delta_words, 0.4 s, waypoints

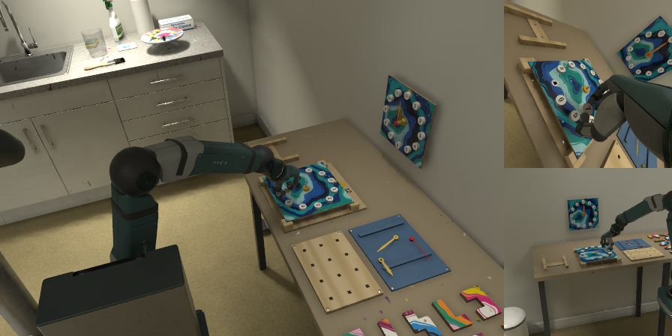R 45 802 896, 0 100 0, 74 0 67, 10, tips 17 29 106, 18 63 108, 6 44 69. Base. Camera 872, -5 61 79, 100 9 0

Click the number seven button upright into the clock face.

R right 0 ccw 1 close 2t500501499i501498500m500500500 B570500501
